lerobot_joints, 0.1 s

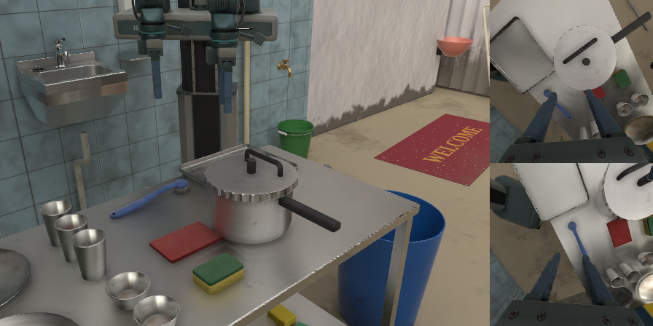R joints -13 116 145 0 -90 88, 694 -17 1128, 0 0 -100, 96 27 0, 44. L joints 0 155 187 0 -90 -75, 794 170 1128, 0 0 -100, 96 26 0, 58. Torso joints 878. Camera 1864 273 1455, -91 -5 -41, -5 100 0
{"right_j1.pos": -13.5, "right_j2.pos": 115.7, "right_j3.pos": 144.5, "right_j4.pos": -0.1, "right_j5.pos": -90.1, "right_j6.pos": 88.1, "right_grip.pos": 55, "left_j1.pos": 0.0, "left_j2.pos": 155.3, "left_j3.pos": 186.7, "left_j4.pos": 0.1, "left_j5.pos": -90.0, "left_j6.pos": -74.8, "left_grip.pos": 73, "t1.pos": 877.8}

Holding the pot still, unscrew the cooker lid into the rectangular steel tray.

{"right_j1.pos": -13.5, "right_j2.pos": 116.7, "right_j3.pos": 144.8, "right_j4.pos": 0.0, "right_j5.pos": -90.2, "right_j6.pos": 116.1, "right_grip.pos": 55, "left_j1.pos": 1.1, "left_j2.pos": 162.0, "left_j3.pos": 193.0, "left_j4.pos": -0.7, "left_j5.pos": -89.5, "left_j6.pos": -90.8, "left_grip.pos": 72, "t1.pos": 877.8}
